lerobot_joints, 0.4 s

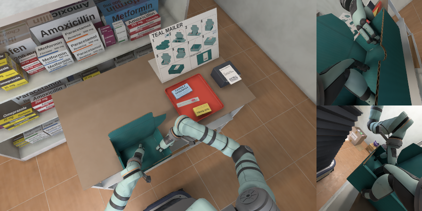R joints 35 39 -25 106 104 -96 -19, 436 -129 748, 0 3 -100, -2 100 3, 22, tips 13 25 104, 18 59 105, 4 60 104. L joints 34 15 -39 111 38 -95 38, 462 6 733, 13 11 -99, -74 67 -2, 81, tips 14 10 102, 18 -85 105, 3 -90 105. Torso joints 172. Base. Camera 258 2 1719, 38 -20 -91, -46 -89 0
{"right_j1.pos": 34.6, "right_j2.pos": 38.8, "right_j3.pos": -24.9, "right_j4.pos": 106.5, "right_j5.pos": 103.7, "right_j6.pos": -96.0, "right_j7.pos": -19.3, "right_grip.pos": 27, "right_thumb_x.pos": 12.6, "right_thumb_y.pos": 24.6, "right_thumb_z.pos": 103.7, "right_index_x.pos": 17.7, "right_index_y.pos": 58.6, "right_index_z.pos": 104.8, "right_middle_x.pos": 3.7, "right_middle_y.pos": 59.5, "right_middle_z.pos": 104.3, "left_j1.pos": 33.9, "left_j2.pos": 14.9, "left_j3.pos": -38.9, "left_j4.pos": 110.8, "left_j5.pos": 38.4, "left_j6.pos": -94.8, "left_j7.pos": 38.0, "left_grip.pos": 100, "left_thumb_x.pos": 13.7, "left_thumb_y.pos": 10.2, "left_thumb_z.pos": 102.0, "left_index_x.pos": 17.8, "left_index_y.pos": -85.2, "left_index_z.pos": 105.1, "left_middle_x.pos": 3.4, "left_middle_y.pos": -89.9, "left_middle_z.pos": 105.5, "t1.pos": 171.9, "forward.pos": 0.0, "left.pos": 0.0, "turn_left.pos": 0.0}

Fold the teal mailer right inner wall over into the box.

{"right_j1.pos": 35.0, "right_j2.pos": 39.1, "right_j3.pos": -25.0, "right_j4.pos": 106.4, "right_j5.pos": 104.2, "right_j6.pos": -96.3, "right_j7.pos": -19.0, "right_grip.pos": 7, "right_thumb_x.pos": 14.6, "right_thumb_y.pos": 44.1, "right_thumb_z.pos": 97.2, "right_index_x.pos": 17.2, "right_index_y.pos": 42.8, "right_index_z.pos": 100.7, "right_middle_x.pos": 3.7, "right_middle_y.pos": 52.7, "right_middle_z.pos": 102.9, "left_j1.pos": 33.6, "left_j2.pos": 15.3, "left_j3.pos": -39.5, "left_j4.pos": 109.5, "left_j5.pos": 37.4, "left_j6.pos": -93.1, "left_j7.pos": 37.4, "left_grip.pos": 88, "left_thumb_x.pos": 16.1, "left_thumb_y.pos": 5.4, "left_thumb_z.pos": 102.9, "left_index_x.pos": 19.2, "left_index_y.pos": -74.0, "left_index_z.pos": 107.2, "left_middle_x.pos": 3.1, "left_middle_y.pos": -90.2, "left_middle_z.pos": 105.5, "t1.pos": 171.1, "forward.pos": 0.0, "left.pos": -0.1, "turn_left.pos": 0.0}
